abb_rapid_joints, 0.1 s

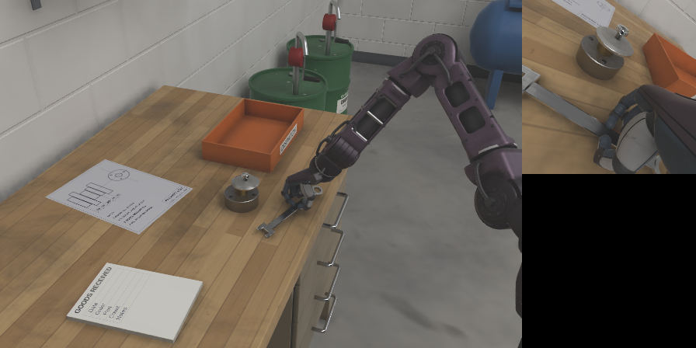R joints 15 126 -61 117 52 -29 114, 282 -549 8, 11 10 -99, 38 -92 -5, 4, tips 14 26 91, 16 48 90, 6 38 53, -8 34 48, -18 34 44. Torso joints 588. Camera 768 326 736, -35 -77 -54, -91 41 0
MoveAbsJ [14.8,126.2,-61.5,117.0,51.7,-29.2,114.0], vmax, fine, tool0;
g_MoveTo 4.4;
Set_thumb [14.3,25.9,90.6];
Set_index [16.5,47.8,90.5];
Set_middle [5.6,37.9,52.8];
Set_ring [-8.1,34.4,48.1];
Set_little [-18.0,33.9,43.6];
Set_torso [587.7];

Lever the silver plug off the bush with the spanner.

MoveAbsJ [23.7,127.0,-68.5,117.1,48.3,-22.7,117.3], vmax, fine, tool0;
g_MoveTo 0.0;
Set_thumb [15.5,36.0,86.5];
Set_index [17.2,39.1,86.7];
Set_middle [5.6,38.0,52.6];
Set_ring [-8.1,34.6,48.0];
Set_little [-17.8,34.0,43.4];
